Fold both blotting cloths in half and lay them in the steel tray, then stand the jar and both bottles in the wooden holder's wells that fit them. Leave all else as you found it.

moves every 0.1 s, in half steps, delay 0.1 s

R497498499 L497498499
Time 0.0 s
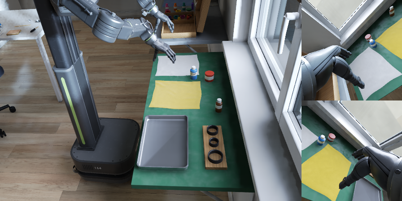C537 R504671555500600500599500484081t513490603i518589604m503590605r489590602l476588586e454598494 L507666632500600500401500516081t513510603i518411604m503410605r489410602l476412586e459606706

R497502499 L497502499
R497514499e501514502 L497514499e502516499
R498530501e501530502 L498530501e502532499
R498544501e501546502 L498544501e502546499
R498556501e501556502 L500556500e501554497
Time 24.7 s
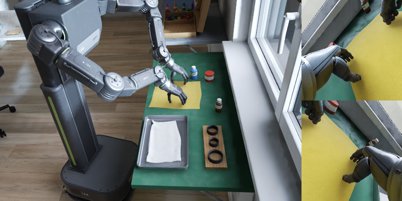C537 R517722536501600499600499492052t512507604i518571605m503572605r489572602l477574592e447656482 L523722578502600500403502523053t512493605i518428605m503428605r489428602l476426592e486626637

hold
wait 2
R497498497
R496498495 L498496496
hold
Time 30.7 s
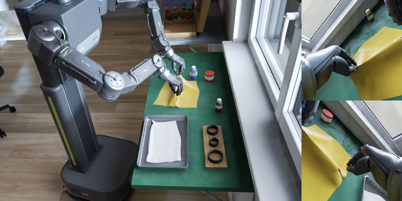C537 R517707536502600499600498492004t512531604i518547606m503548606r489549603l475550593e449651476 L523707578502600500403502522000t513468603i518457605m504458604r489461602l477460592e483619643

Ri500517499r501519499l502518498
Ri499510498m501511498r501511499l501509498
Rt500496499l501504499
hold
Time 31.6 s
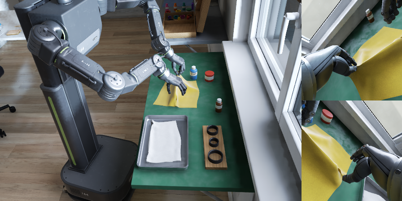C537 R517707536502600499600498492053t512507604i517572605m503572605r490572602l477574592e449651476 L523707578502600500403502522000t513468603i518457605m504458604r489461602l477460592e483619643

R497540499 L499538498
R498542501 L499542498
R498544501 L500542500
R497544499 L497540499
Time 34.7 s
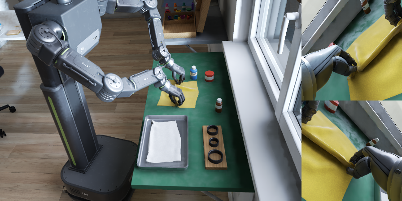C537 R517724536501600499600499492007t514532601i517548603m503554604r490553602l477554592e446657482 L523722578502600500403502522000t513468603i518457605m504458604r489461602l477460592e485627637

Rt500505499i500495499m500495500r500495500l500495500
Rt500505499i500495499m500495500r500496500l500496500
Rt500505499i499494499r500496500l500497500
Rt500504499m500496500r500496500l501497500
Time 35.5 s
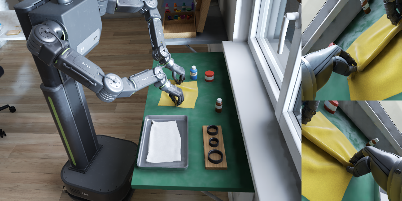C537 R517723536502600499600498492002t514532603i518545605m503547604r490543602l477545592e446657482 L523722578502600500403502522000t513468603i518457605m504458604r489461602l477460592e485627637

R497496499t500506498l500498500
hold
Ri499494498
Rt500507498r500499500
hold
Rm500497499l500499500
R497492499i500494498 L497492499
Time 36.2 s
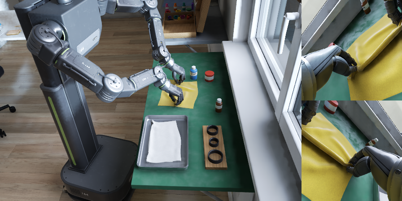C537 R517722536502600500600498492001t513532603i517544605m503545605r490541603l477542592e446657481 L523722578502600500403502522000t513468603i518457605m504458604r489461602l477460592e485627637

R497476499r500499500 L497476499
R497458499t500508498 L498456501
R497442499i499493498 L498442501
R497430499m501497499r500499499l500499500 L497430499
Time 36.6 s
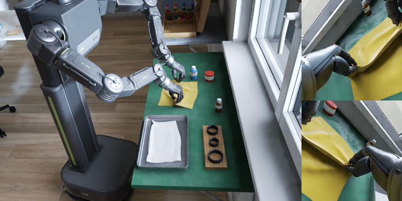C537 R517718536502600499600498492000t514532603i518545605m503545605r490540603l476541592e446656480 L523717578502600500403502522000t513468603i518457605m504458604r489461602l477460592e485625639

R497416499r500498499e518470477 L497418499
R497402499t500509497i500492497m501496499e522464475 L498406501
R499392498r500499500e525458476 L498396501
R498390496e531442476 L498394501
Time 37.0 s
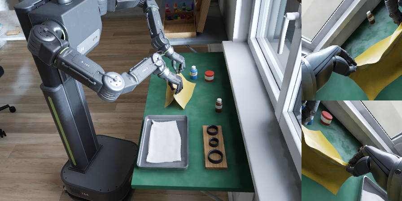C537 R517702536502600500600498492000t514531604i518544606m504544605r489539602l476540592e449652475 L524702578502600500403502522000t513468603i518457605m504458604r489461602l477460592e482619644

R497396497t500510497e537424475 L497400499
R497410497e537418480 L497414499
R497432497e530426485 L498436501
R499454498e522444491 L498456501
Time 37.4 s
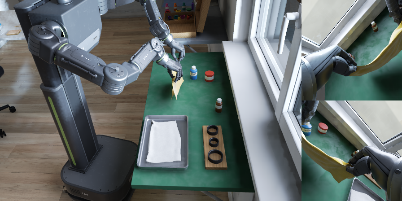C537 R516685535502600500600498492000t514531604i518544606m504544605r489539602l476540592e455640471 L523685578502600500403502522000t513468603i518457605m504458604r489461602l477460592e478612650

R499476498e514466496 L497476499
hold
R497496499
hold
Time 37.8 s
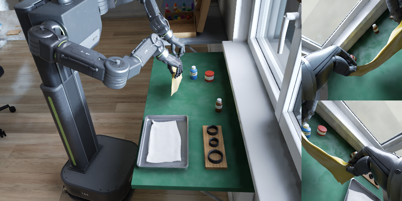C537 R517681535502600499600498492000t514531604i518544606m504544605r489539602l476540592e458632469 L523681578502600500403502522000t513468603i518457605m504458604r489461602l477460592e476610651

hold
hold
hold
hold
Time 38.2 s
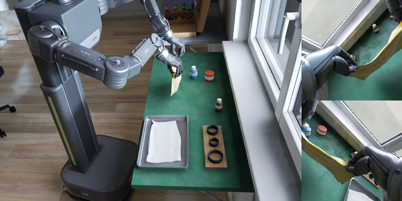C537 R517681535502600499600498492000t514531604i518544606m504544605r489539602l476540592e458632469 L523681578502600500403502522000t513468603i518457605m504458604r489461602l477460592e476610651

hold
hold
hold
hold
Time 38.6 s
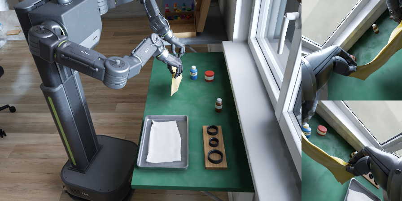C537 R517681535502600499600498492000t514531604i518544606m504544605r489539602l476540592e458632469 L523681578502600500403502522000t513468603i518457605m504458604r489461602l477460592e476610651

hold
hold
hold
hold
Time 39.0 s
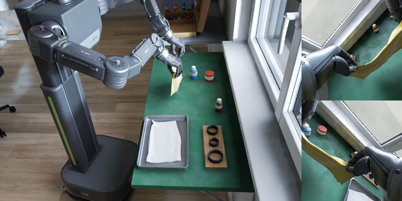C537 R517681535502600499600498492000t514531604i518544606m504544605r489539602l476540592e458632469 L523681578502600500403502522000t513468603i518457605m504458604r489461602l477460592e476610651

hold
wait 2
R498498479e499484483 L499498478
R499498457e496472465 L499498457
R500498428e492454445 L500498428
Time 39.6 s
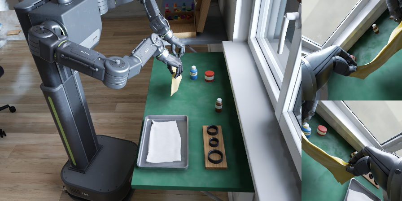C537 R517681535502600499600498492000t514531604i518544606m504544605r489539602l476540592e458632469 L523681578502600500403502522000t513468603i518457605m504458604r489461602l477460592e477610650

R503498410e482456434 L499498411500498500500
R502496399e471466427 L501496400e572500415
R503496394501498502500e462480427 L499496396500498500500
R501496395e460484432 L499496396
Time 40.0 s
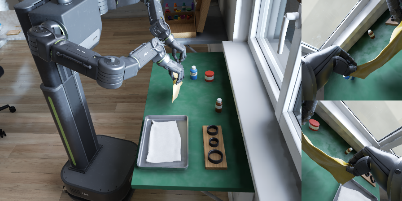C537 R517681520502600500600498492000t514531604i518544606m504544605r489539602l476540592e454625457 L524681563501600500402501522000t513468603i518457605m504458604r489461602l477460592e488611639

R501498395e455490435 L498496394500498500500
R501498395500498500500e453496440 L498498394
R502498393e450500443 L500498393
R502498393e452494449 L500498393500498500500e532498393
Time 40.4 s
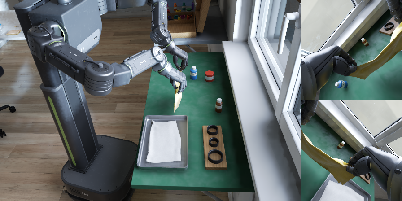C537 R518680501501600500600499493000t514531604i518544606m504544605r489539602l476540592e446622445 L524680544501600500402501520000t513468603i518457605m504458604r489461602l477460592e498611621

R502498393498498501500 L498498394e526488389
R503496394 L499496396e520474383
R501498395 L499496396e511480389
R501496395500500500500 L499496396498498501500e503492390
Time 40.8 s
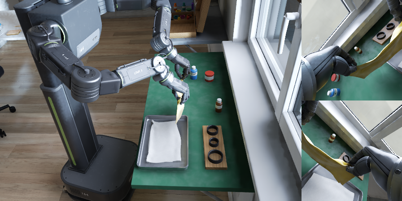C537 R519680482501600500600499494000t514531604i518544606m504544605r489539602l476540592e438620436 L525681525500600501402500519000t513468603i518457605m504458604r489461602l477460592e503610601

R502496397 L501496395e496504399
R504496396500498500500 L502496397e490510400
R504498396 L500498398e484516400
R502500399 L496502399e477522401
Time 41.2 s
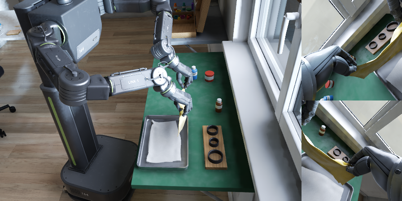C537 R519680463501600500600499495000t514531604i518544606m504544605r489539602l476540592e430619430 L525680506500600501402500519000t513468603i518458605m504458604r489461602l477460592e503609582

R497508406500500500500 L493508407499498498500e471522408
R483528435 L482528438
R470546470 L471546469
R457554497499500498500 L459556496498500496500
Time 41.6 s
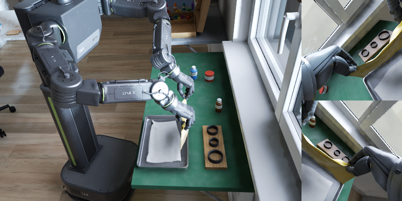C537 R519682446501600500600499496000t514531604i518544606m504544605r489539602l476540592e425618427 L524682489500600501402499518000t513468603i518458605m504458604r489461602l477460592e498613565

R453550507498500496500 L453552507498500494500
R447548509499500494500 L447548509498500494500
R445546508499500494500 L447544508498500494500
R444544507499500494500 L447544508499500494500e490526491
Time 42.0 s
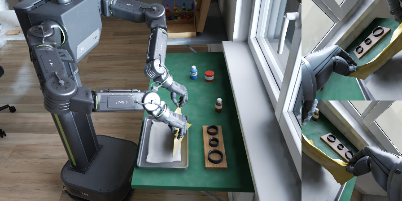C537 R511691445503600500600497496000t514531604i518544606m504544605r489539602l476540592e419622425 L516692488502600500402502517000t513468603i518458605m504458604r489461602l477460592e496619563

R447542508499500494500 L447544509499500492500e488522483
R449542509501500493500 L447542509499500492500e487526486
R449542509501498493500 L449542509497500493500e486530487
R451542508499500494500 L451542508498500494500e484536487
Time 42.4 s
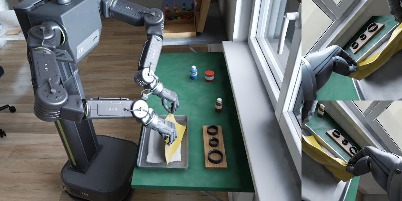C537 R502700446507600500600493496000t514531604i518544606m504544605r489539602l476540592e411627423 L507700489507600499402507517000t513468603i518458605m504458604r489461602l477460592e495623561

R451544508499500494500 L451542508499500494500e480544489
R453544507499500494500 L451544508499500494500
R451544508501500491500 L453544507499500492500e477534482
R453542507501500491500 L453544507499500492500e476516469
